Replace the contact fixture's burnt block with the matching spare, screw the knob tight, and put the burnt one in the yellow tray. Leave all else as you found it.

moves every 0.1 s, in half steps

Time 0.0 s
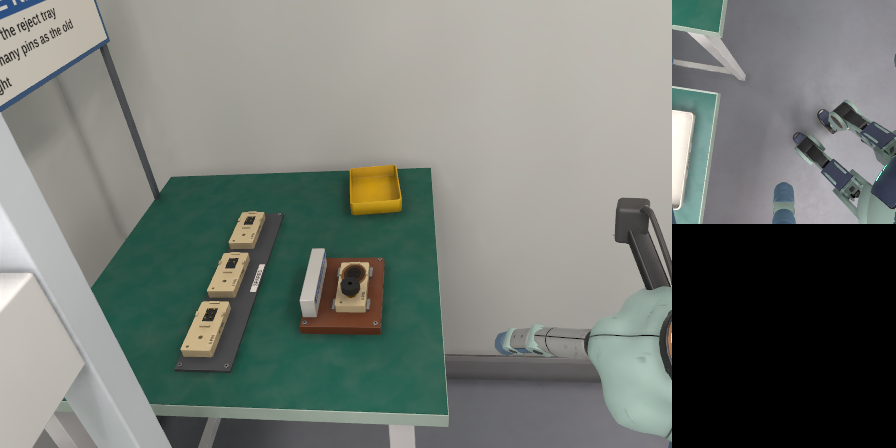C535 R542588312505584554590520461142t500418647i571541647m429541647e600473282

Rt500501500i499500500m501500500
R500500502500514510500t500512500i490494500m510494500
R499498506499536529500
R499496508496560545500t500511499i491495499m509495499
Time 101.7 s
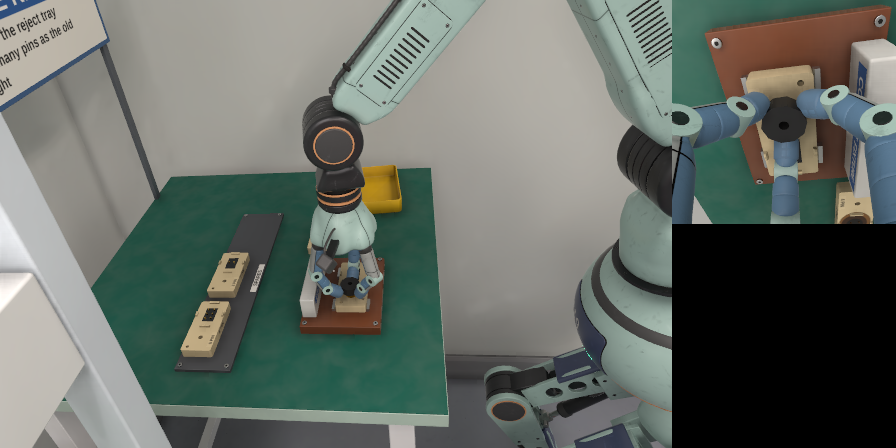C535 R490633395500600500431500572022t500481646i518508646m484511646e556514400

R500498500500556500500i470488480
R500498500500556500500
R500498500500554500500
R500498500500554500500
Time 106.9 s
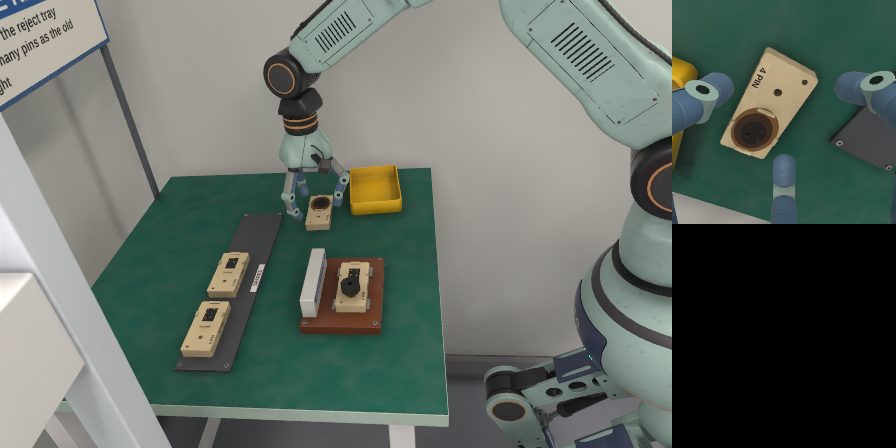C535 R473633455500600500400500508074t500455646i539523647m461523647e542527422

R498500514500498500500
R497500527500496500500
R495500531500496502500
R496500525500496502500
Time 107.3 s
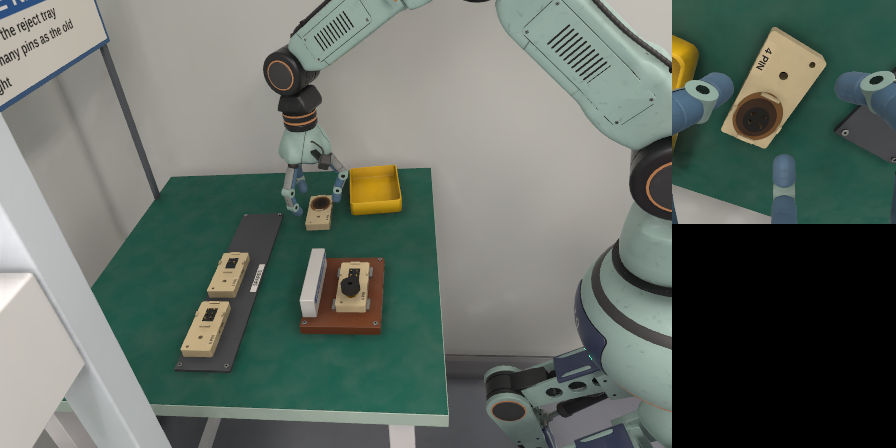C535 R472633460500600500400500506074t500455646i539523647m461523647e541529424

R498500514
hold
R500500500
hold
R500502500
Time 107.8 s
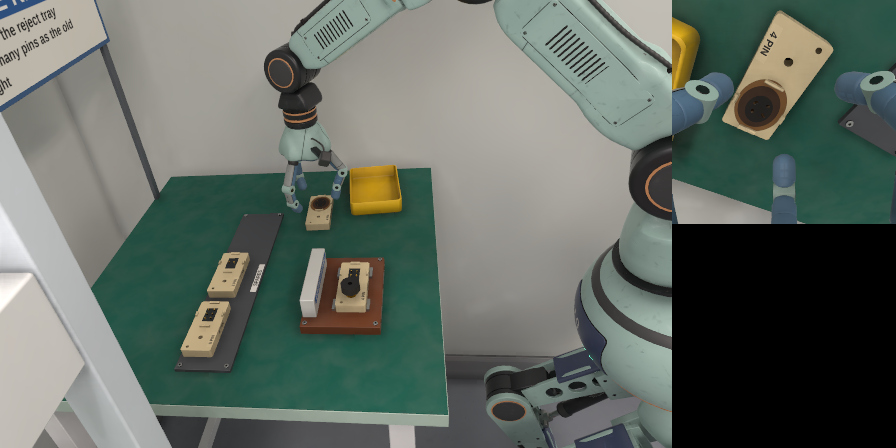C535 R472633461499600500400499505074t500455646i539523647m461523647e541529425

R500512500
R502524500
R502532500
R500534500
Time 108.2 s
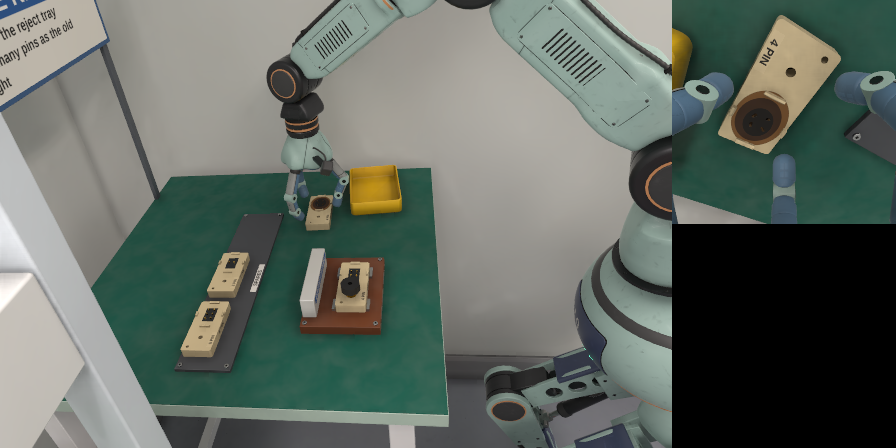C535 R473638461500600500400500505074t500455646i539523647m461523647e540531426

R500526500
R500518500
hold
hold
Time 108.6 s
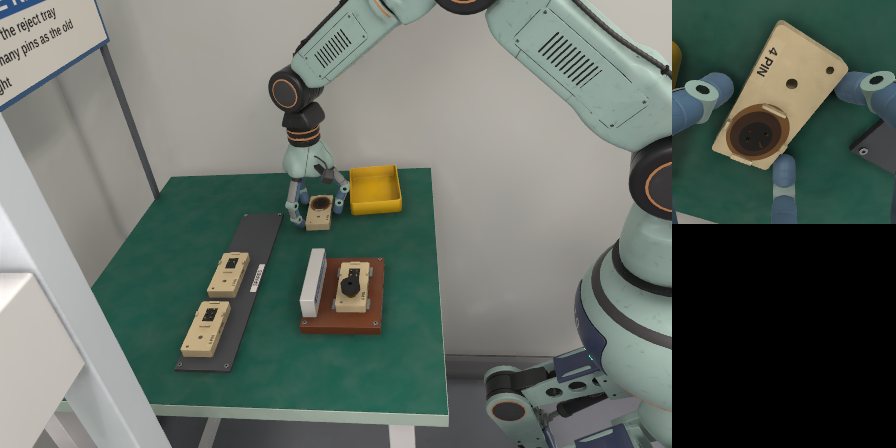C535 R473641461499600500400499505074t500455646i539523647m461523647e538533427

hold
Rt500512500i490494500m510494500
hold
Rt500512500i489494500m510494500
Rt500504499i496497499m503497499
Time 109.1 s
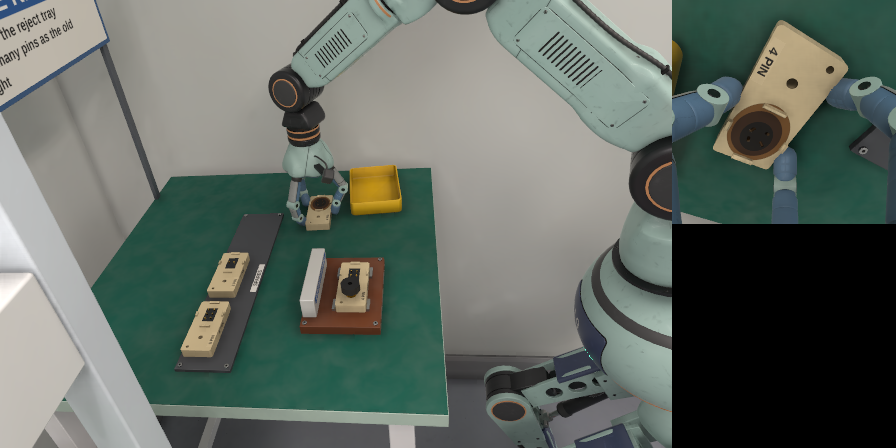C535 R473641461499600500400499505059t500462648i532520647m468520647e538532427

Rt500513496i487490495m513491495
Rt500521492i478484489m522485490
Rt500524491i477483488m523484489
R500494500t500527490i480482490m519482490
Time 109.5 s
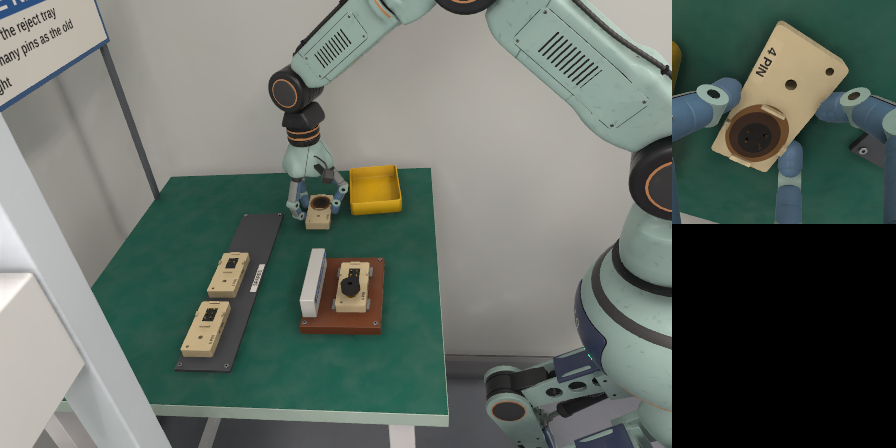C535 R472641461499600500400499505045t500462647i521518643m480518643e538533427

R500486500t500527491i483484492m516485492
R500476500t500526491i486484493m513485493
R502466500503500504500i485485492m514485492
R504456501508500513500
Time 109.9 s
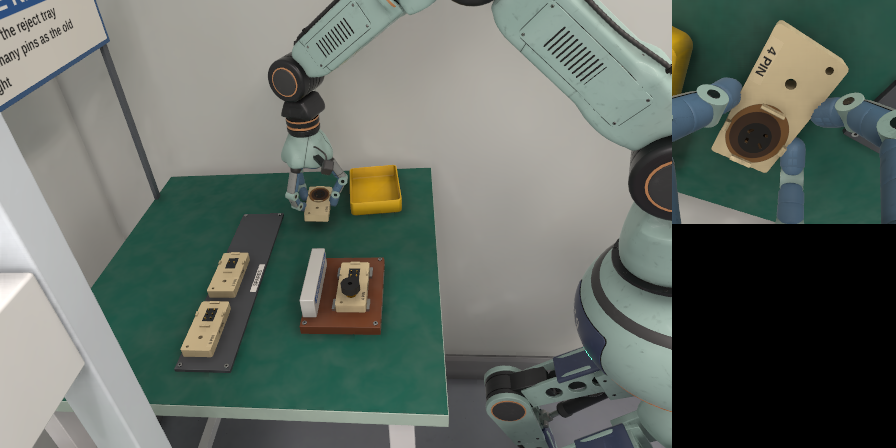C535 R473636461498600501400498505042t500462647i517518643m482518643e540530426

R515452504515498526500
R526450508523498541500i489484493
R545456517526498542500
R570464529526498534500
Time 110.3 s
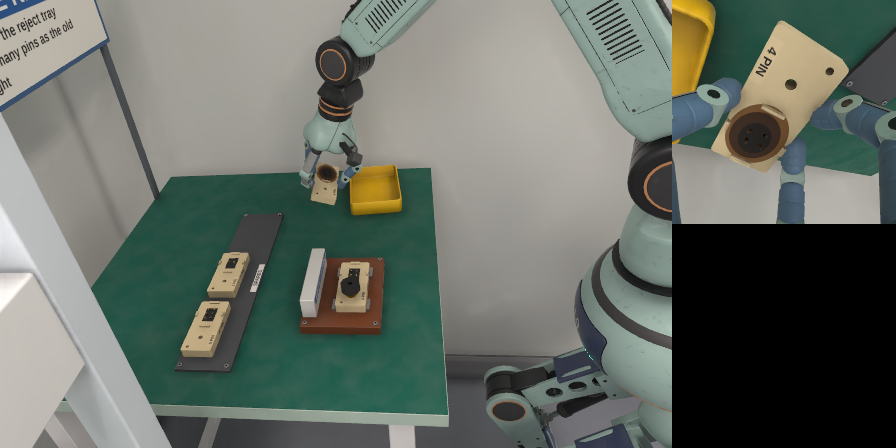C535 R479625465469594517405469500041t500462647i516518643m484518643e556516418

R581478537516498511500i490483493m511484493
R584494540499498482500
R572512538483496460500
R552524532473496450500
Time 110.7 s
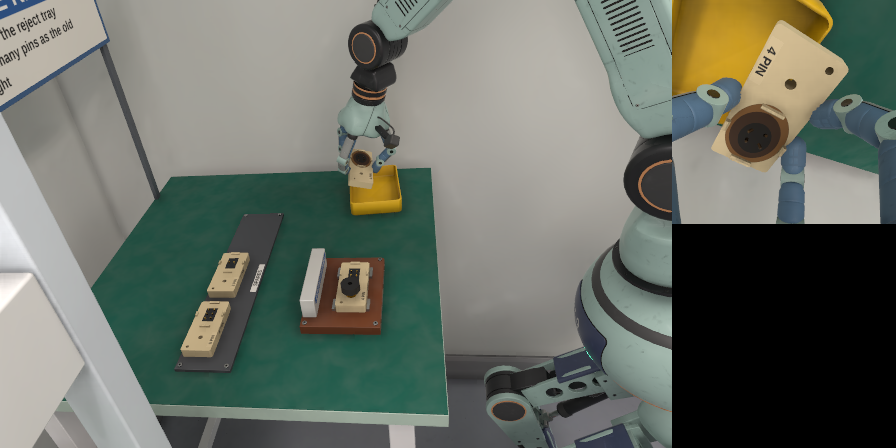C535 R496625473483598513401483499041t500462647i516518643m484518643e563512418

R536534522471498452500
R521538515480500465500
R509532507488500480500
Ri491482493m510483493
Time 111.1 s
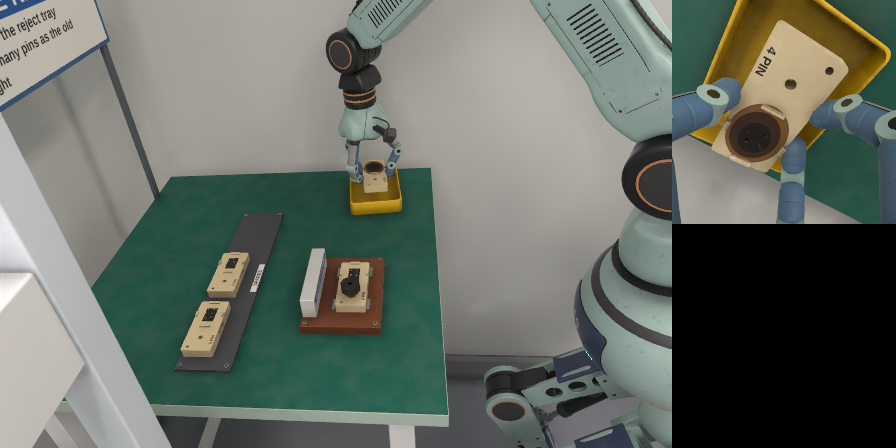C535 R501632475505600500400505499041t500462647i516518643m484518643e553520428

hold
hold
hold
R498508502500500498500
R496516503
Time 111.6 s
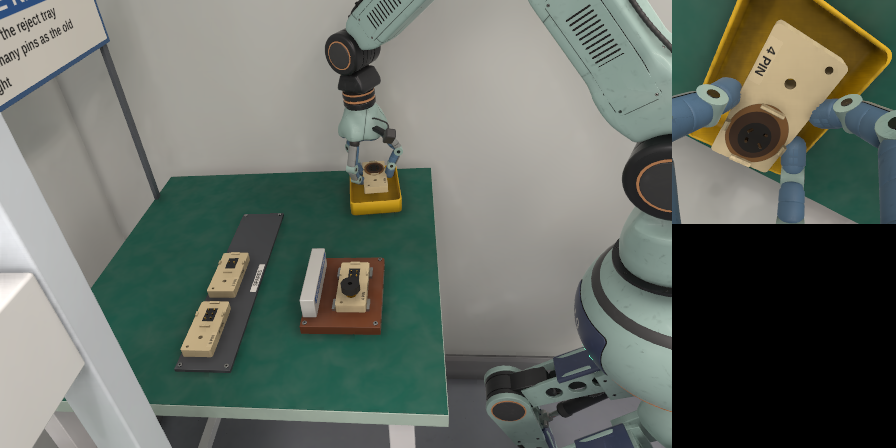C535 R501633475505600500400505499041t500462647i516518643m484518643e552521428

R496524503500500498500i491482492m509482493
R500526500
R500526500
R500524500
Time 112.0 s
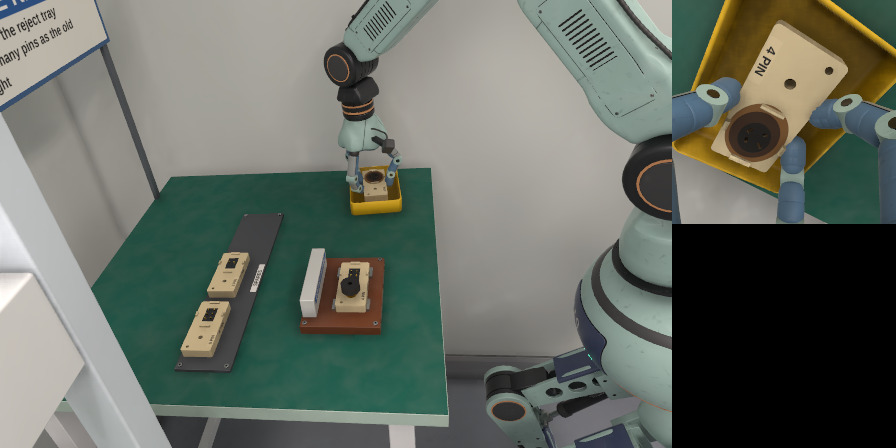C535 R500638475506600500400506499041t500462647i516518643m484517643e550524430

R500518500
R500510500i492481493
hold
hold
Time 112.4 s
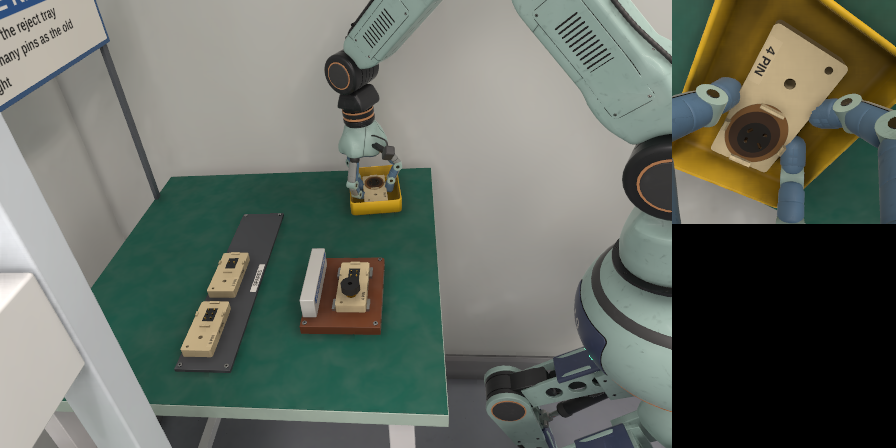C535 R500641475506600500400506499041t500462647i516517643m484517643e549525431

Rt500520494i491489495m509490495
R500498500t500507499i498495499m502495499
Rt500499500i501501500m499500500
R500498500t500497500i503501500m497501500
R500496500t500496499i504502500m495502500
R500494500t500495499i515504502m485504502
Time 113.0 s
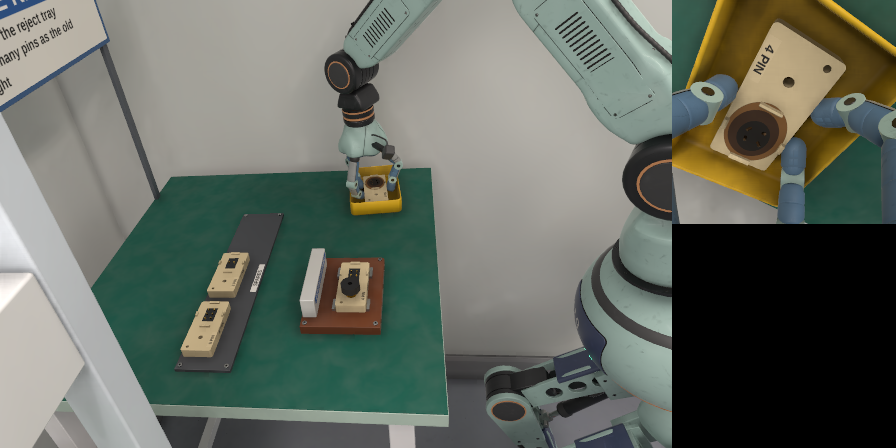C535 R500640475506600500400506499047t500458647i518519643m482519643e549524431

R500490500i516503503m484503503
R500486500t500501500i513501503m487501503
R500478500t500504501
R500470500i503499501
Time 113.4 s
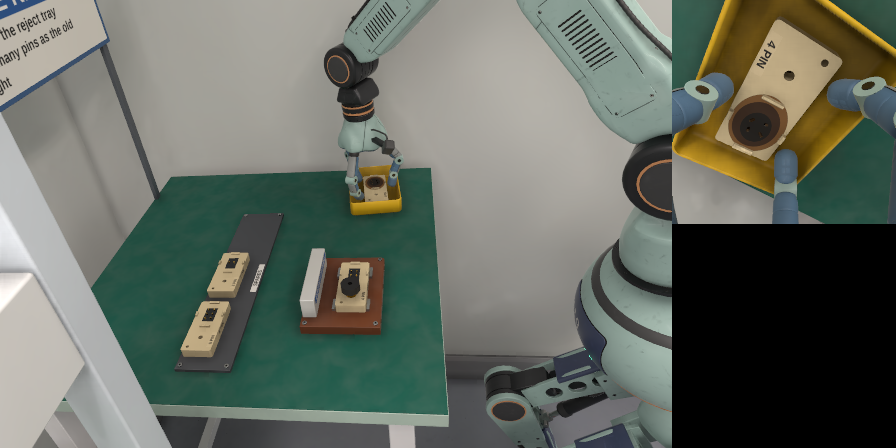C535 R500637475506600500400506499066t500456646i534521646m466521646e550523430

R500462500t500503500m498500500
R500456500502500502500
R502450500511500516500m499500500
R504448497524500532500
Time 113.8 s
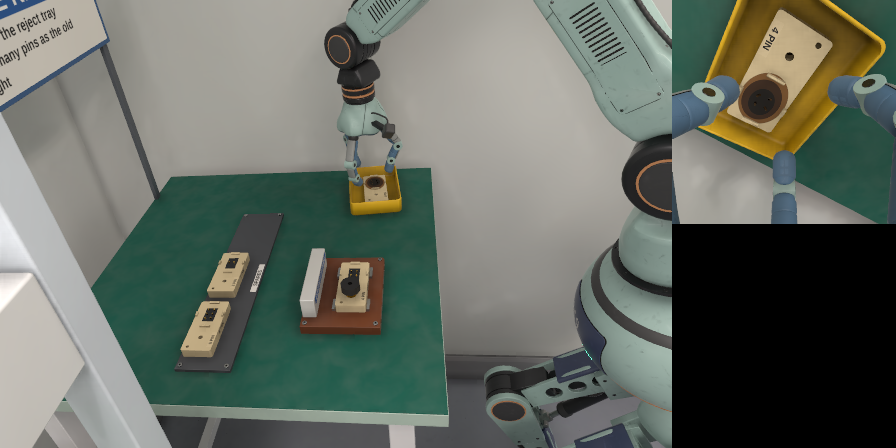C535 R500628475501600504400501499065t500459646i535520647m465521646e556518425

R507448495532500545500
R509444494537500552500
R513428494530500544500
R517414491519500529500
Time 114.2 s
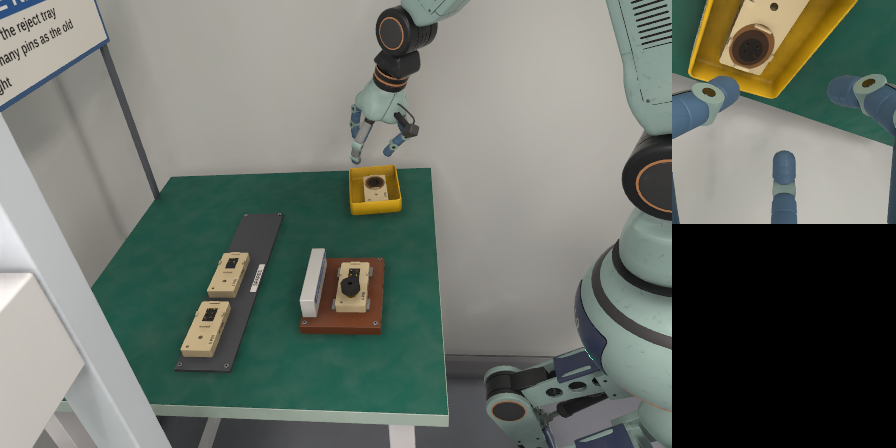C535 R501614475467591527406468495065t500459646i535520647m465521646e574506411

R525420481509500515500
R536440472501498506500
R540468471
R534490476
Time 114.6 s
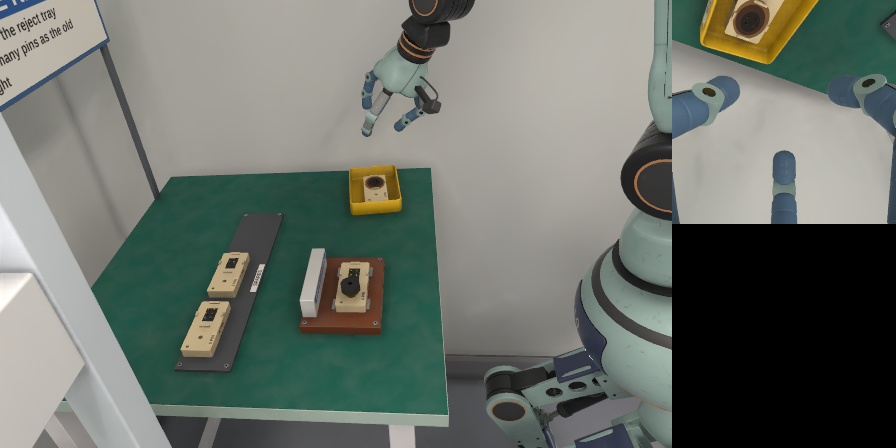C535 R507601470460587530408460493065t500459646i535520647m465521646e587502399

R518500487
hold
hold
hold
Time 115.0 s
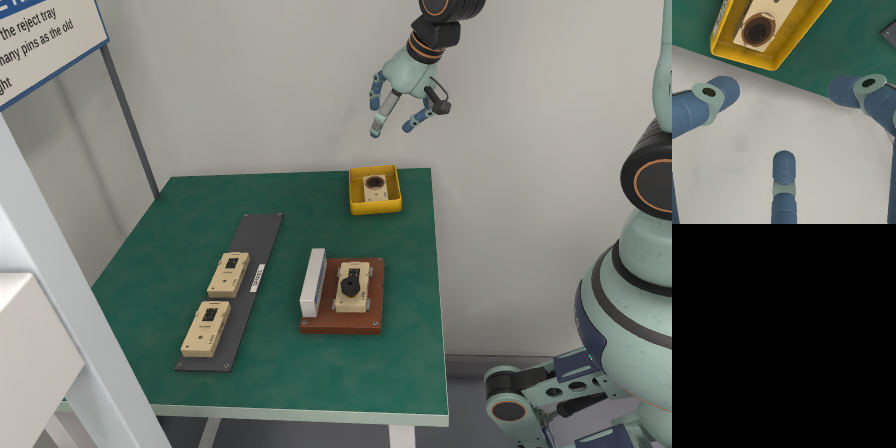C535 R511601468460587529408461493065t500459646i535520647m465521646e590502398

hold
hold
hold
hold
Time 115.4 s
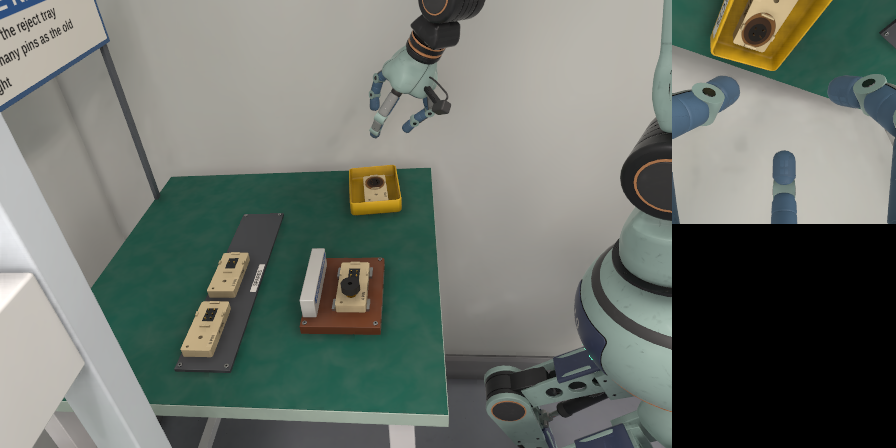C535 R511601468461587529408461493065t500459646i535520647m465521646e589502398

hold
hold
hold
hold
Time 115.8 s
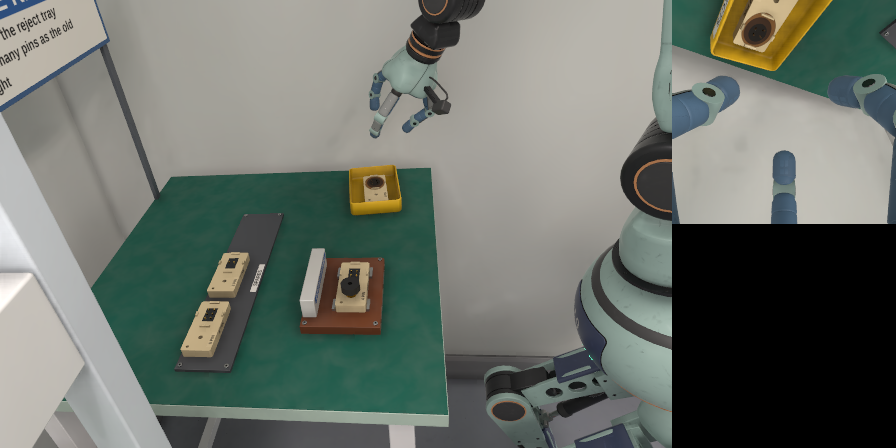C535 R511601468461587529408461493065t500459646i535520647m465521646e589502398

done
